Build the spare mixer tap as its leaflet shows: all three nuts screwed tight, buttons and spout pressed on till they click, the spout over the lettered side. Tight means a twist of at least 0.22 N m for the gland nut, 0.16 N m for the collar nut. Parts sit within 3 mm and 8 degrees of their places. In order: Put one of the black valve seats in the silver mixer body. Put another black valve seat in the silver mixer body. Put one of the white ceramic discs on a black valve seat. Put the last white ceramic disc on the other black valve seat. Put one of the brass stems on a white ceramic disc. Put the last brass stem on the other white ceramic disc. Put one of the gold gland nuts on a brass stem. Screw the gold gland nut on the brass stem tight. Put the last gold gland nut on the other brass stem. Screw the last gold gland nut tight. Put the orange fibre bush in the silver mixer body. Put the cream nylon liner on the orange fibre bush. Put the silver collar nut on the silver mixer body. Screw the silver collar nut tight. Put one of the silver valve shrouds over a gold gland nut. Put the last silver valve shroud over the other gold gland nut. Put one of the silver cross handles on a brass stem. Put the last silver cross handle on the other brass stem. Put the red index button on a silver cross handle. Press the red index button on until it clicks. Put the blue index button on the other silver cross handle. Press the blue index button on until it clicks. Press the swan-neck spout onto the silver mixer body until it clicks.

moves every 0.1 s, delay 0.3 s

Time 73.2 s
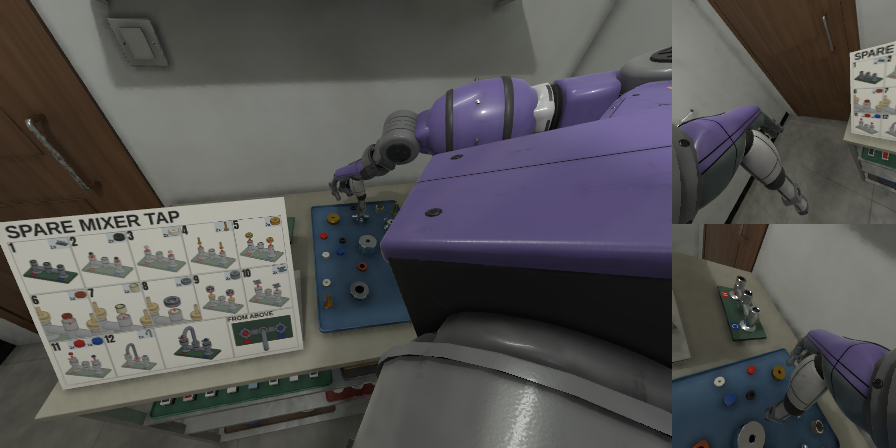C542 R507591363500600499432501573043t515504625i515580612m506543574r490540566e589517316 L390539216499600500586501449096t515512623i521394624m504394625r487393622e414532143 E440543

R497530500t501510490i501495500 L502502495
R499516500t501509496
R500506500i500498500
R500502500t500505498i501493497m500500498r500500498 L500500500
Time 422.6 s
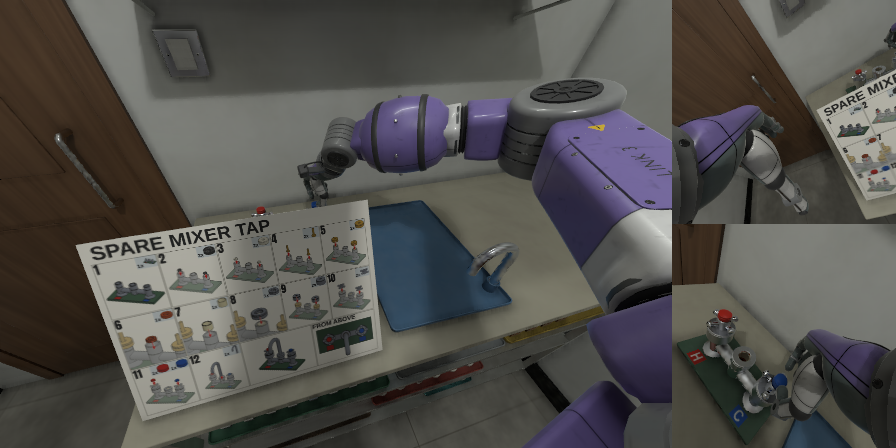C541 R486590373500600500451500587014t517526607i517567608m506544574r490540566e565524319 L401543272500600500541500409096t515512623i521394624m504394625r487393622e381532191 E476541

Rt500502500i501495500
Rt500503500i501495500
Rt500504500i500495500
Rt500504500i500495500
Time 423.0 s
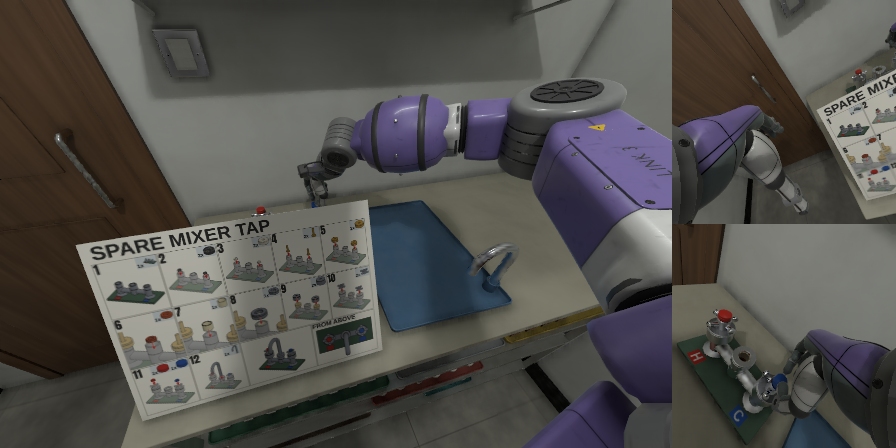C541 R486590373500600500451500587006t518531607i518560608m506544574r490540566e565524319 L401543272500600500541500409096t515512623i521394624m504394625r487393622e381532191 E476541

Rt500504500i501495500
hold
Rt500503499i500498499
R500501500t500504499
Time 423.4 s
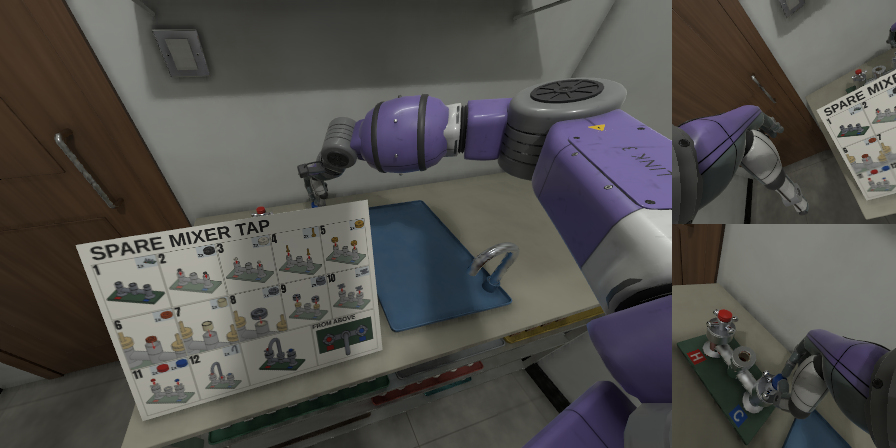C541 R486590373500600500451500587000t518535607i519554608m506544574r490540566e565524319 L401543272500600500541500409096t515512623i521394624m504394625r487393622e381532191 E476541

R500503500t500504500
R499506499t500504500
R499507499t500501499i500498499
R500508500t501503498i501495498m500500498r500500498
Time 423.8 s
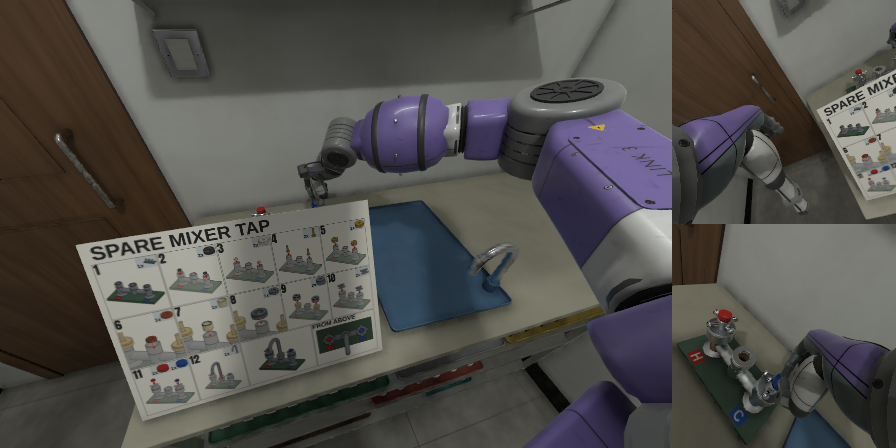C541 R486590373500600500451500587000t518538607i519551608m506544574r490540566e565525319 L401543272500600500541500409096t515512623i521394624m504394625r487393622e381532191 E476541

R501510500t501506496i501493496m500500497r500500497
R501510500i501493497m500500497r500500497
R501510499m500500497r500500497
Rm500500497r500500497
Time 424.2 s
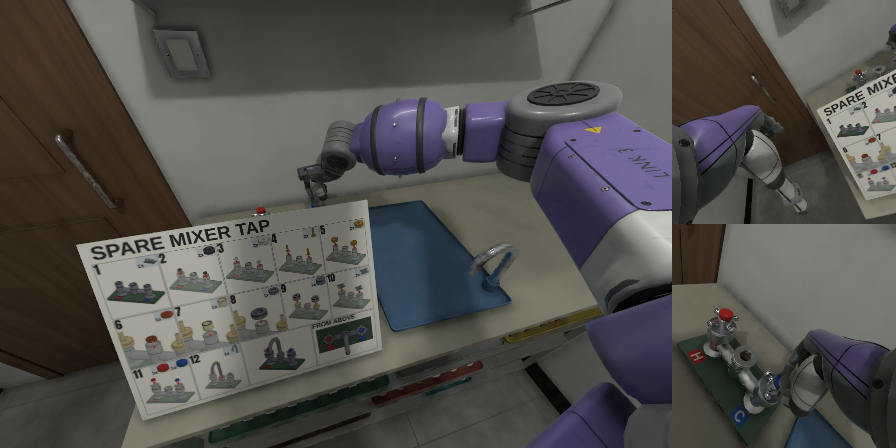C541 R486591374499600500451499587000t517540606i519551607m506544573r490540565e564525320 L401543272500600500541500409096t515512623i521394624m504394625r487393622e381532191 E476541

Rm500500497r500500497
Rm500500497r500500497
R501506499m500500497r500501497
R501500499
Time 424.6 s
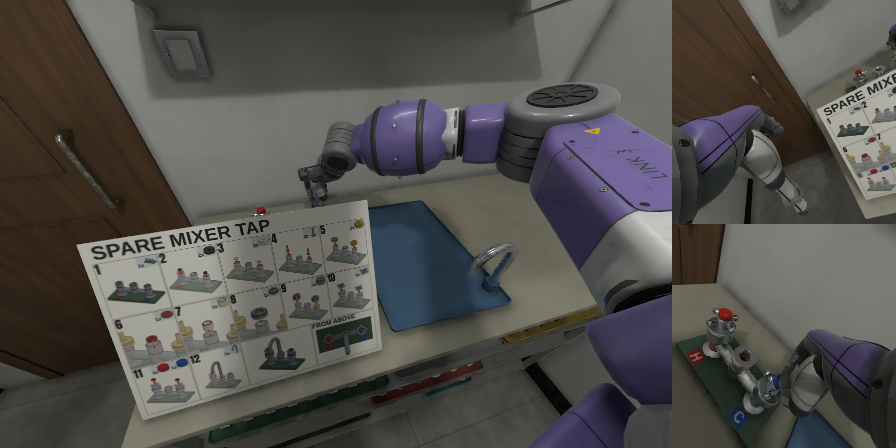C541 R486591374499600501451499587000t517540605i520550606m506544569r490540561e564526320 L401543272500600500541500409096t515512623i521394624m504394625r487393622e381532191 E476541

R501498499m500500497r500501498e498493500
R500498499r500501499e498494500
R500498499t501507497m500501498r500501499e499497500
Rr500501499e500500500
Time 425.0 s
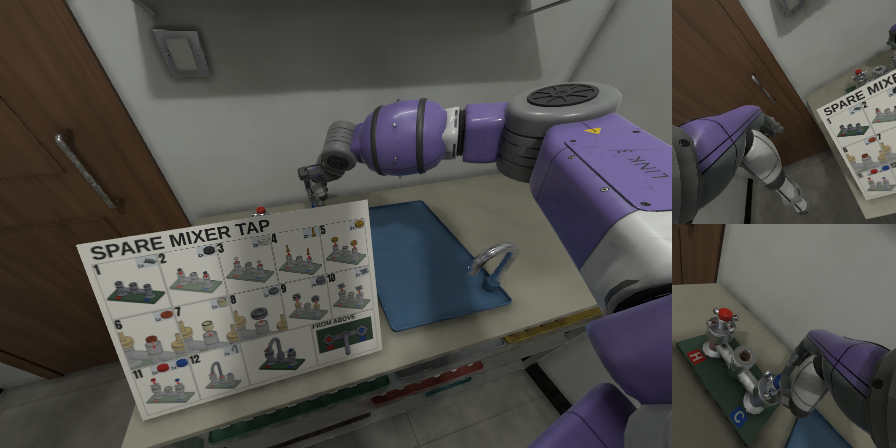C541 R486591373499600500451500587000t517540606i519550607m506544566r490541557e565524319 L401543272500600500541500409096t515512623i521394624m504394625r487393622e381532191 E476541

Rt501508496m500501499
hold
hold
hold
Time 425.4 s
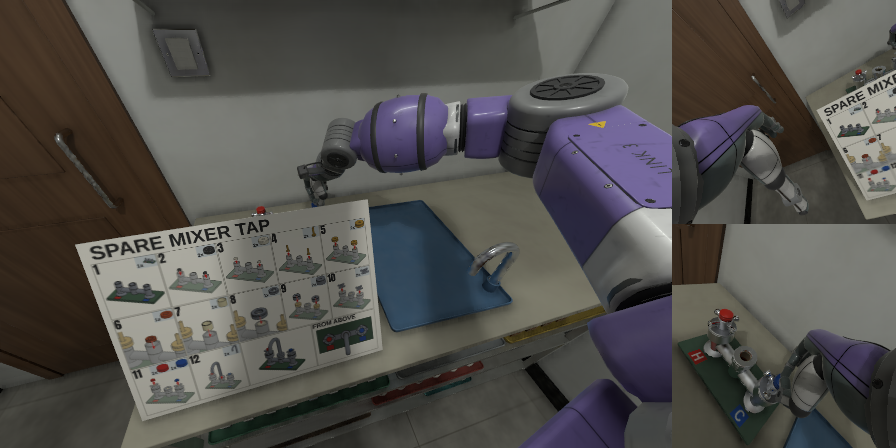C541 R486590373500600500451500587000t517540606i519550607m506545563r490543556e564524319 L401542272500600500541500409096t515512623i521394624m504394625r487393622e381532191 E476541

Rt501504501i500500503m500499503
Rt501491512i498519516m499498524r500500502
Rt498467518i500538519m498521552r500498505
Rt497456514i502548514m499554555r500498508
Rt499460504i505541501m500555533r500498507
Rt500480499i505519497m502535509r500499505
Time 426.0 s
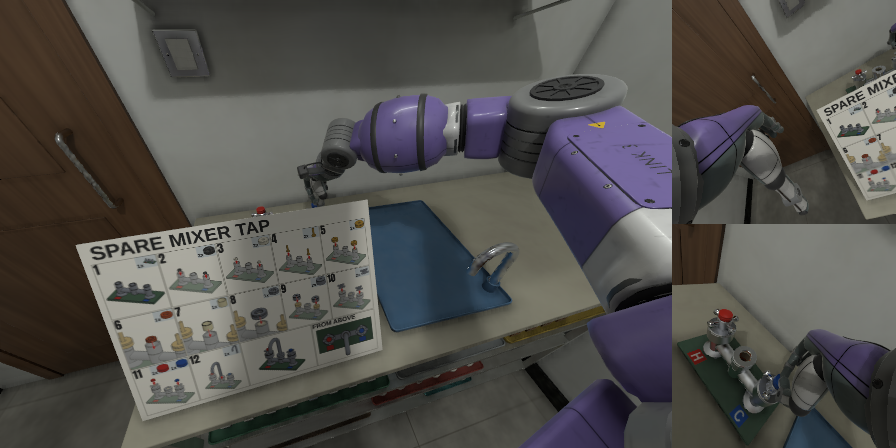C541 R486589374499600500451499587000t518536614i519554616m506541579r490543557e564523320 L401543272500600500541500409096t515512623i521394624m504394625r487393622e381532191 E476541

Rt500490498i503508498m501516500
Rm501509500
hold
R503494499t500509501i500495501m500492500
